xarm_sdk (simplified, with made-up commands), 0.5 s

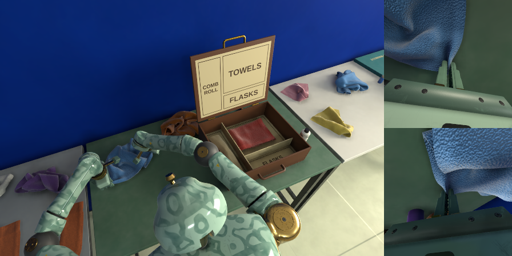R 712 28 18, 40 -15 -90, 61 78 14, 4. L 608 256 15, 9 -8 -99, -99 -6 -9, 7. Base. Camera 17 48 924, 62 -22 -75, -38 -93 -5
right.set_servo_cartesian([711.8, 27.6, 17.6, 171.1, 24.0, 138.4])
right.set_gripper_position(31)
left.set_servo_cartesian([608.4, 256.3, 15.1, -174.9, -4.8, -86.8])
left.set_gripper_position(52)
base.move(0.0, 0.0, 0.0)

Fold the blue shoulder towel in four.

right.set_servo_cartesian([709.5, 27.1, 42.6, 171.2, 23.9, 134.9])
right.set_gripper_position(11)
left.set_servo_cartesian([609.8, 257.1, 40.4, -173.7, -5.6, -87.4])
left.set_gripper_position(12)
base.move(0.1, 0.2, 0.0)
